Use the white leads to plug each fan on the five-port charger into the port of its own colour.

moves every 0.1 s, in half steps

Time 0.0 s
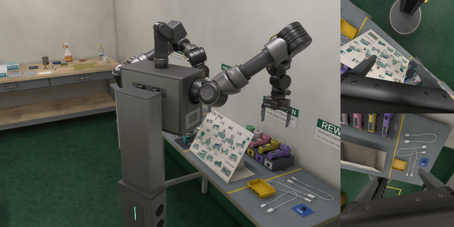C522 R631656596500600500580500440110e621546548 L542654639499600501420499560110e513568690

hold
B502500495
B506500481
R500500500 B512500463
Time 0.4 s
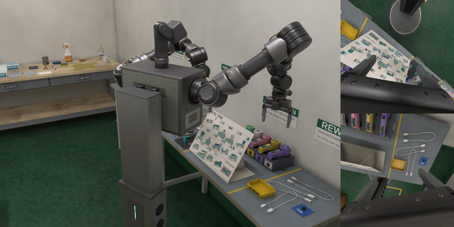C522 R631656592500600500578500438110e620546546 L544654639500600501422499562110e516568690

R504502497 B517499449
B520499439
L505500498 B522499435
R501500498 B521499438
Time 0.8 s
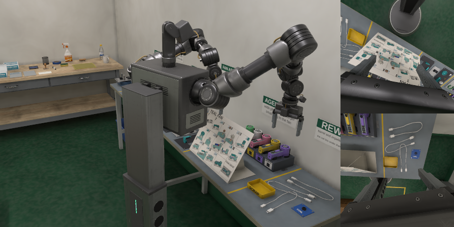C522 R637656571500600500565500424110e617546529 L560654633499600501435499576110e539568689

B518499445
B514499458
B508500475
R497498504 L496500501
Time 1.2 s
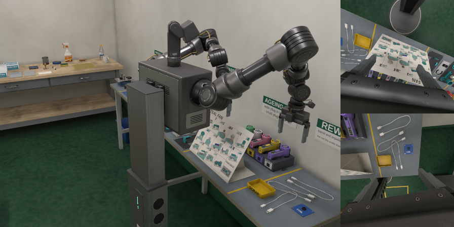C522 R638656558500600500557500418110e612546517 L568654628499600501443499582110e556568686

R497498506 L496500503
hold
hold
hold
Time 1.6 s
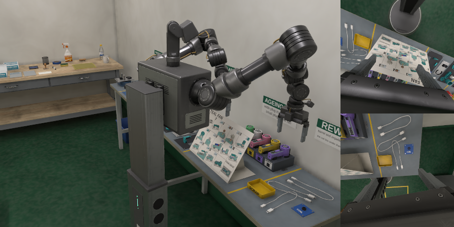C522 R637656559500600500557500418110e613546517 L567654629500600501443499582110e556568686

hold
hold
hold
hold
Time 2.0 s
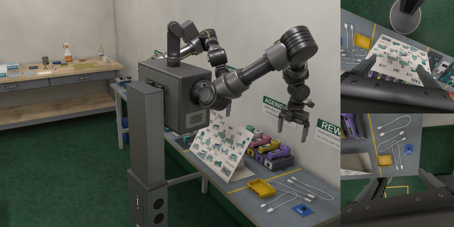C522 R637656559500600500557500418110e613546517 L568654629500600501443499582110e556568686

L505504509499490504460e496492503
L514508518499478508460e491488509
L524510531498464514460e488488517
L531514542498452518470e491498523
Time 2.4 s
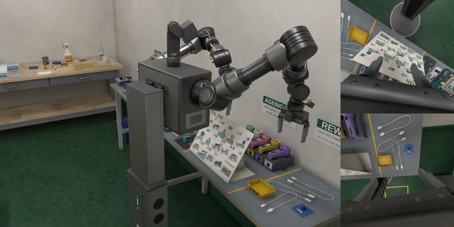C522 R637656559500600500557500418110e613546517 L571656634492600499428495569068e554566688

L539520554499440522500e498520530
L544526562500430526500e506540533
L548532565502426531500e509540521
L550534565506424531500e512532504
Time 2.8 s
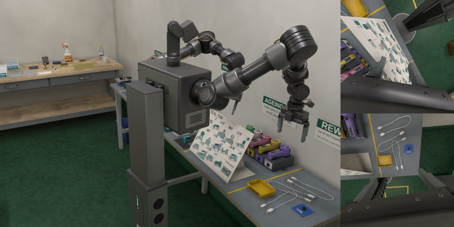C522 R637656559500600500557500418110e613546517 L581662647474596491406477524060e555573694

L548536563510428532500e518536486
L544538560512432534500e525536467
L539536554512440530500e528538457
L533528543511452524500
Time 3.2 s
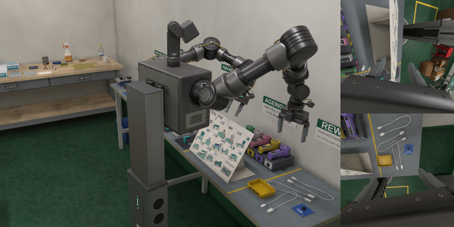C522 R637656559500600500557500418110e613546517 L590670659458589481414455476060e560581688

L524520530508466517500
L515514520507478511500
L507506509
hold
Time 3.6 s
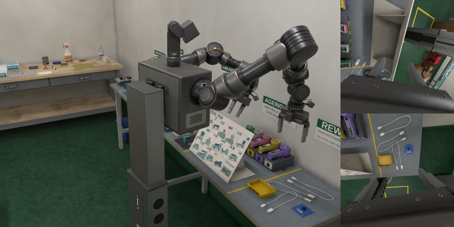C522 R637656559500600500557500418110e613546517 L593672663455587478422450463060e563586682

hold
L500500500500500500500
L500500502
hold
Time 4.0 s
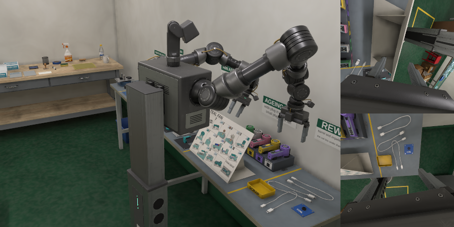C522 R637656559500600500557500418110e613546517 L593672663455587478422450463060e563586681

L498502500
L489518494
L479536489
L474548486
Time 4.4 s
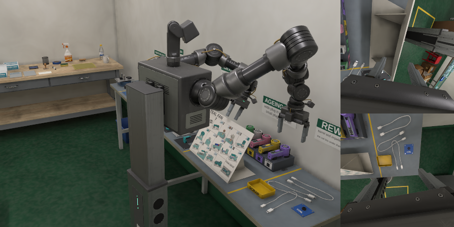C522 R637656559500600500557500418110e613546517 L590677661455587478422450463060e563589685

L471552488
L471550488
L477540489
L487522492
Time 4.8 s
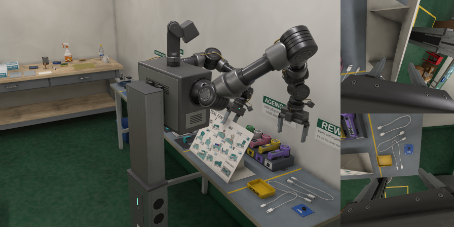C522 R637656559500600500557500418110e613546517 L585687659455586478422450463060e562596691

L496506497
hold
L500498500500500500460
L500500500500500500460
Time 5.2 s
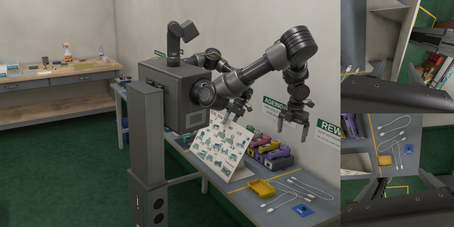C522 R637656559500600500557500418110e613546517 L585687659455586478422450463049e562596691

L500500500500500500460
L500500500500500500460
L500500500500500500473
hold
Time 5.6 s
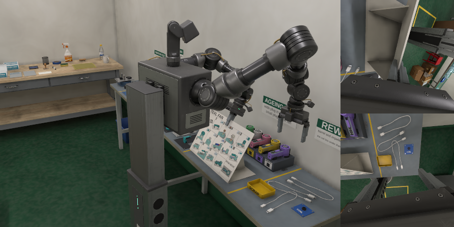C522 R637656559500600500557500418110e613546517 L585687659455587478422450463002e562596691

hold
hold
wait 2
L498482500
L498462502
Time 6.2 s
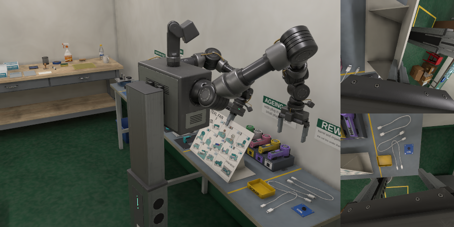C522 R637656559500600500557500418110e613546517 L585686659455587478422450463002e562595691

L488444511500498500500
L475434519500496500500
L459428535498494500500e460436559
L445430547498492502500e446432571
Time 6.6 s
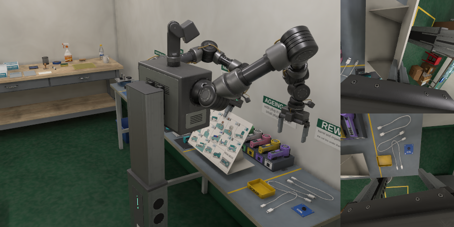C522 R638656559500600500557500418110e613546517 L580673663456587478422451461002e556585700

L434432556500488502500e435440580
L430438557500486502500e426454585
L427446559498480502500e415468591
L423452564498474502500
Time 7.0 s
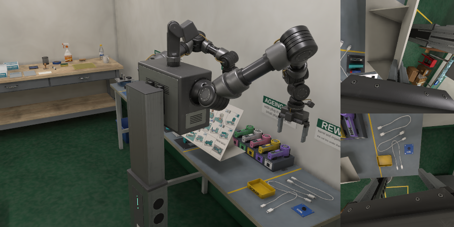C522 R637656559500600500557500418110e613546517 L566660675459587473427451452002e540574718

L418462570500468502500
L416470571500466502500
L413474573498464502500
L414476571498462502500
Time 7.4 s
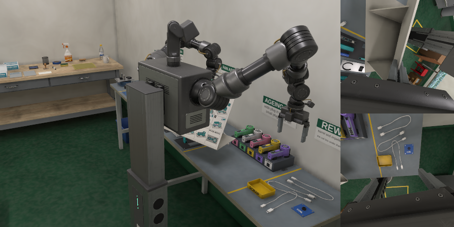C522 R637656559500600500557500418110e613546517 L548653690467587463442450436002e514573738

L414480571500462502500
L416482571500462500500e358496537
L416486569500462500500e360492521
L414488571500462502500e361506516
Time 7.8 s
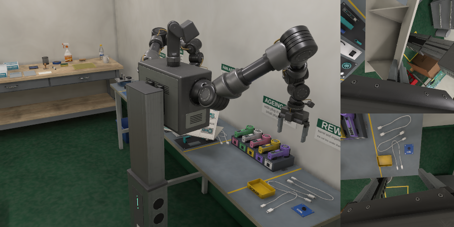C522 R637656559500600500557500418110e613546517 L529650706480587455463451421002e482573747

L414490571498464502500e370522509
L418492572498466502500e381516498
L427494563500468502500e398518492
L440494553500474500500e418522491
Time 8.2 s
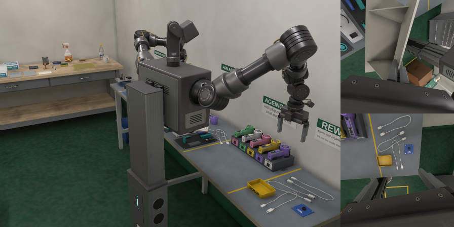C522 R637656559500600500557500418110e613546517 L512648721491587451485450415002e456577748

L457494537500482500500e445512491
L472494525500488502500e467500491
L488496513500494502500e486498496
L497498506e498494498
